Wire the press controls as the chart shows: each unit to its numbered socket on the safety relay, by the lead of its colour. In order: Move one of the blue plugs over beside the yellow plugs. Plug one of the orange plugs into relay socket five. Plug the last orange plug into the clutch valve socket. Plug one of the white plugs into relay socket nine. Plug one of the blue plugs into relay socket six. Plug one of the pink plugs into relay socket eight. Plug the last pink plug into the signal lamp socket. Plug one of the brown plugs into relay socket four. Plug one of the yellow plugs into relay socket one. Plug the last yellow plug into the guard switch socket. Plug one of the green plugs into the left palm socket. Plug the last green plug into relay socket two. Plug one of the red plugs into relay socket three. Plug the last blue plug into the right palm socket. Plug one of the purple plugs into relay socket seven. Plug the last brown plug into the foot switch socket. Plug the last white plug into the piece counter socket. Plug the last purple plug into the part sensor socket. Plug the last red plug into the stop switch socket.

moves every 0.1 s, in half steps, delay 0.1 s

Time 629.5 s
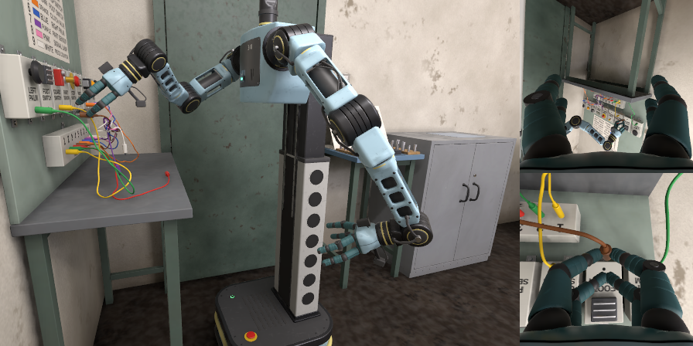C513 R389504457430564468541500409007t518488630i519511630m481505628r481495628e432497546 L552591443416539538463513408112t519566631i519434631m481434631r481566631e556506427

R567548560502450496500i502465476
R563560568503442498500i502465476
R556568573503438498500i502465476
R550574575503436498500i502465476
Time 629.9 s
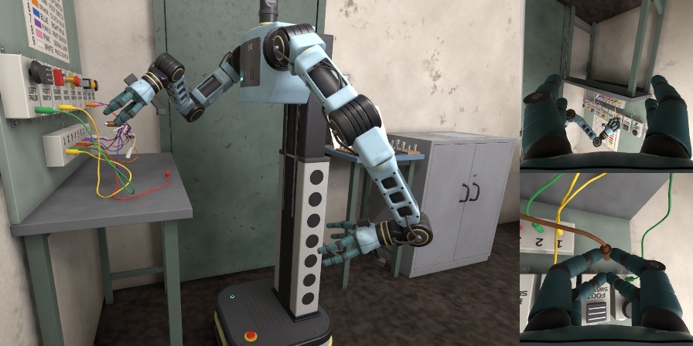C513 R402512467441565451564500423007t518488630i519511630m481505628r481495628e432506564 L552591443416539538463513408112t519566631i519434631m481434631r481566631e556506427

R539578573502438496500i502465476
R525582573502444496500i502465476
R509586572500450497500i502465476
R499590572502454499500i502465476
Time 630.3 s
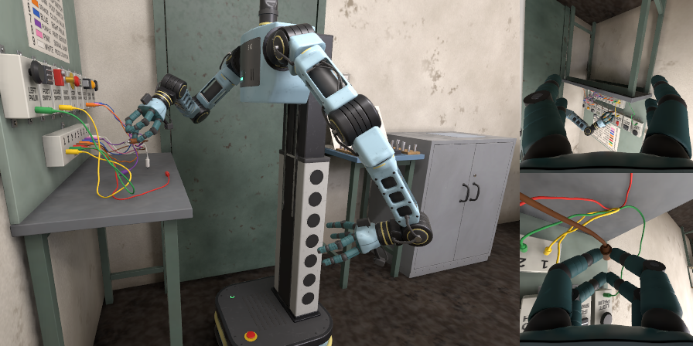C513 R409526479464567435588500452007t519489629i519511630m481505628r481495628e434508589 L552591443416539538463513408112t519566631i519434631m481434631r481566631e556506427

R492592572500456500500i502465476
R489592571500458500500i502465476
R485588569499460498500i502465476
R484576558499468498500t499523487i503465475
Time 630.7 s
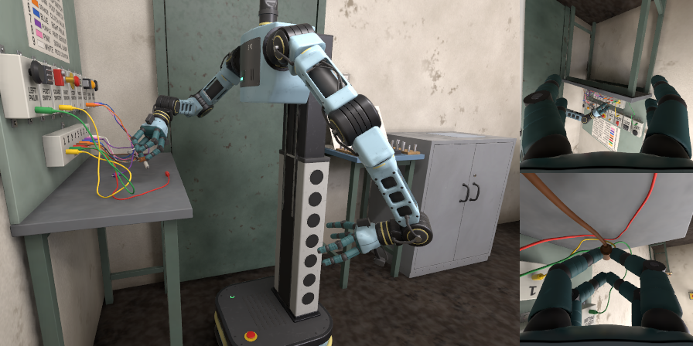C513 R409542490483567428597500478007t519489629i519511630m481505628r481495628e435502605 L552591443416539538463513408112t519566631i519434631m481434631r481566631e556506427

R486564546497478500500i503465475
R490554534496486501500i503465475
R493548525494490502500t500518492i503472483m500479487r500520487
R496540515t501512495i503480489m500487493r500513493
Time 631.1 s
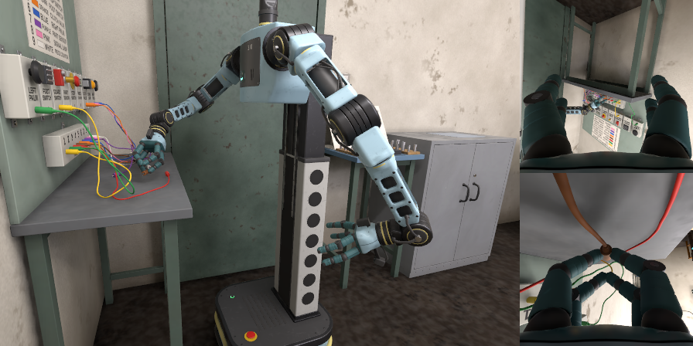C513 R407554499495566425600500494007t517489629i519512630m481505628r481495628e435498610 L552591443416539538463513408112t519566631i519434631m481434631r481566631e556506427

R499532508t501509497i503483492m500491495r500509495
Ri503483492m500490495
R500508503t500510496i503482492
Ri503482492
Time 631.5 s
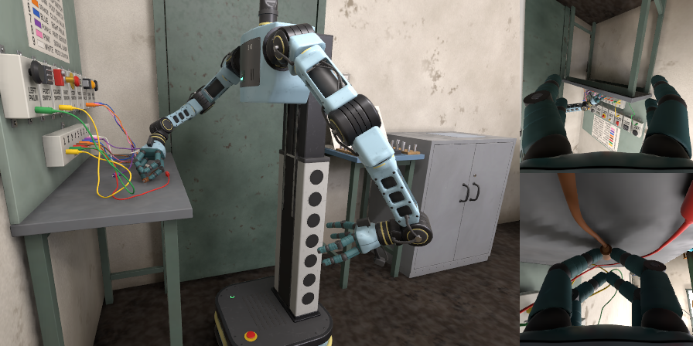C513 R407560501497564423600500496008t518488630i519512630m481505628r481494628e436499609 L552591443416539538463513408112t519566631i519434631m481434631r481566631e556506427

Ri503483492
Rt500513494i503479489m500486492r500514492
Rt500510496i502483492m500489494r500511494
R501500502t500503499i501495498m500497498r500503498
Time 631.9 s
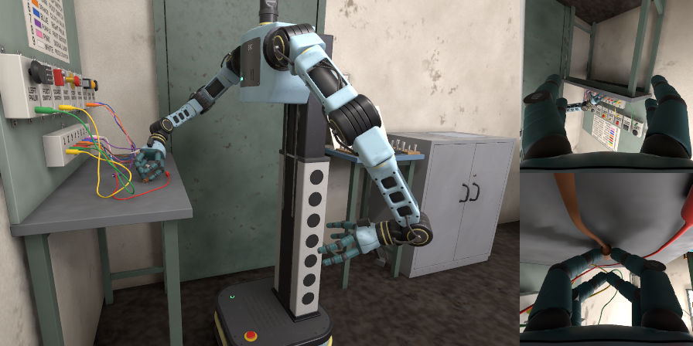C513 R407560501497564423600500496008t518488630i519512630m481505628r481494628e436499609 L552591443416539538463513408112t519566631i519434631m481434631r481566631e556506427

R501498502t500498500i500501500m500501500r500498500
Rt500496500i500503500m500504500r500496500
Rt500494500i500505500m500507501r500493501
Rt500492501i500508500m500511502r500490502
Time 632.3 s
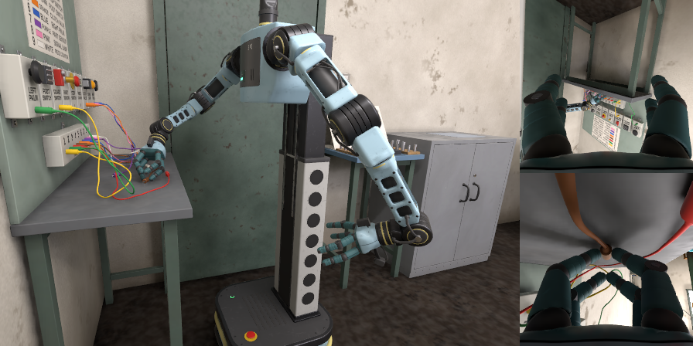C513 R407560501497564423600500496015t518484630i519515631m481509628r481491628e436499609 L552591443416539538463513408112t519566631i519434631m481434631r481566631e556506427

Rt500495501i500506500m500510502r500490502
Rm500508502r500492502
Rm500505501
Rr500497501
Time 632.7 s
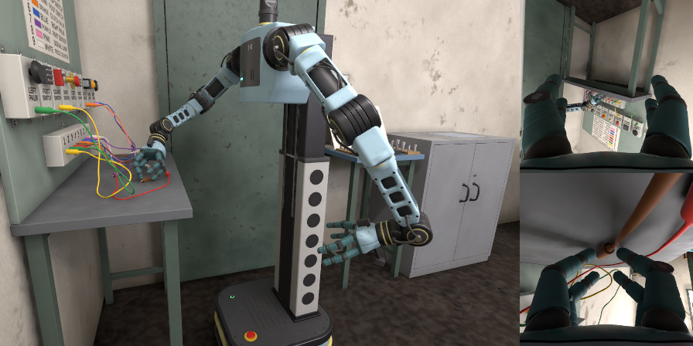C513 R407560501497564423600500496026t518479631i519521631m481518630r481482630e436499609 L552591443416539538463513408112t519566631i519434631m481434631r481566631e556506427

Rt501500500m500502500
hold
R501498502500504500500
R501500504500518500500
R505500507500534500500e531520512
R505498507499544498500e551538513
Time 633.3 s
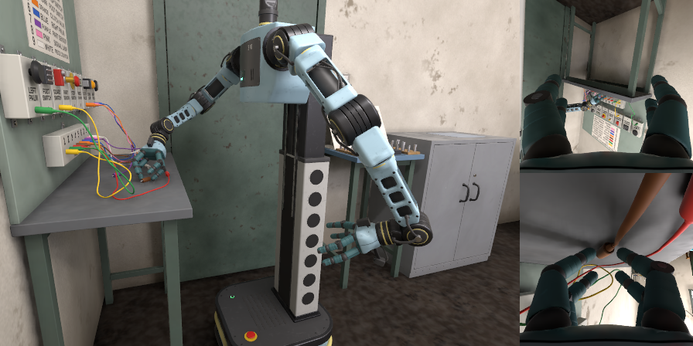C513 R407560501494564424600500493026t519479631i519521631m481520631r481480631e437500610 L552591443416539538463513408112t519566631i519434631m481434631r481566631e556506427

R505498507497546500500
R500502507498538501500
R499506506498530501500
hold
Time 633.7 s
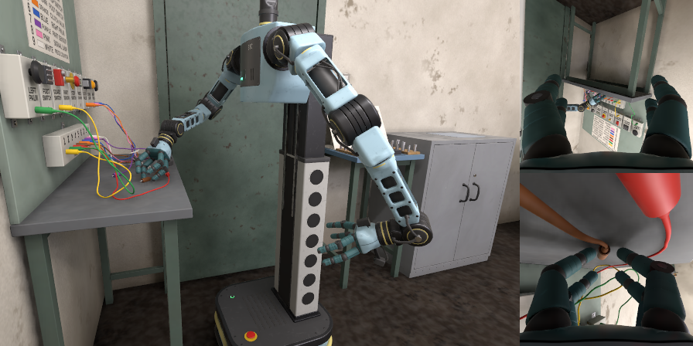C513 R407560502476564427595500468026t519479631i519521631m481521631r481480631e446506612 L553591443416539538463513408112t519566631i519434631m481434631r481566631e556506427

R500504503500508500500
hold
hold
Rr500501500
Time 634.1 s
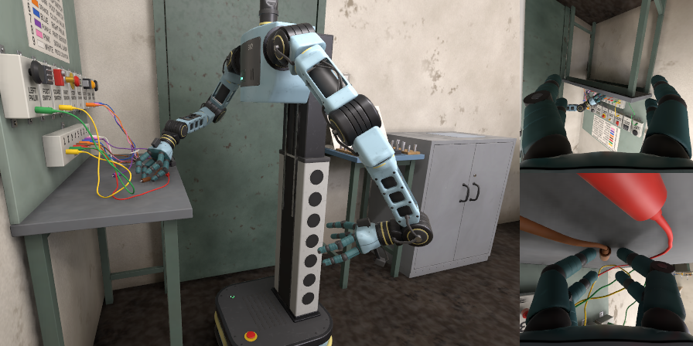C513 R407561502470564429592500461026t519480631i519521631m481521631r481480631e449509611 L553591443416539538463513408112t519566631i519434631m481434631r481566631e556506427

R500500503503500498500t500510500i500489500m500490500r500510500
R501498502508500497500t500509497i500486495m500486495r500515495
R500500500t500520492i500471487m500472487r500529486
Rt500522488i500468481m500468481r500532480
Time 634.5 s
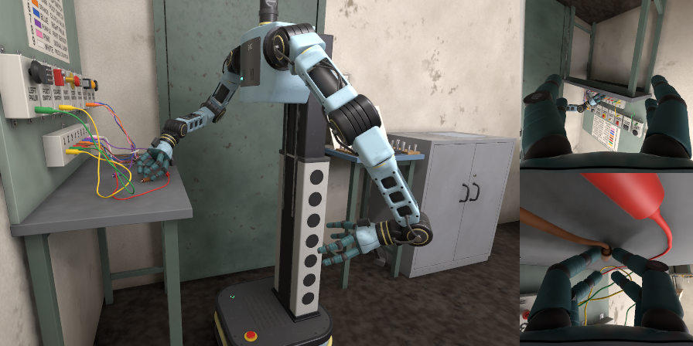C513 R407561503470566431592500461011t518486630i519513630m481511629r481489629e449509611 L552591443416539538463513408112t519566631i519434631m481434631r481566631e556506427

R500506500t500515494i500478490m500483492r500517492
R501512502t500509497i500487495m500493498r500507497
R501516502
R501518502t500512495i500482492m500488494r500512494
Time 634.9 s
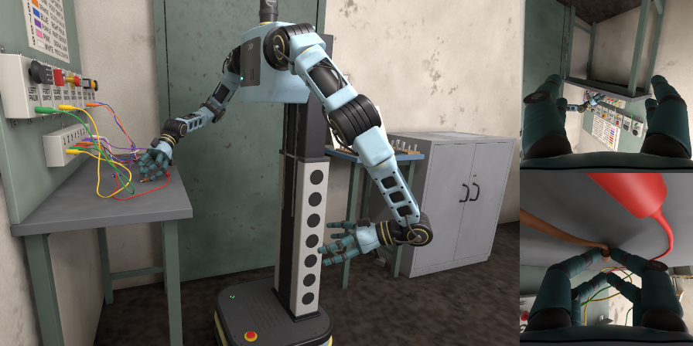C513 R406561502470566431592500461009t518487629i519512629m481506627r481495627e448509610 L553591443416539538463512408112t519566631i519434631m481434631r481566631e556506427

R501520502t500515494i500479490m500484492r500516492
Rt500518492i500475487m500481489r500519489
Rt501520490i500472484m500478486r500522486
R500518503t501522489i500469481m500475483r500525483
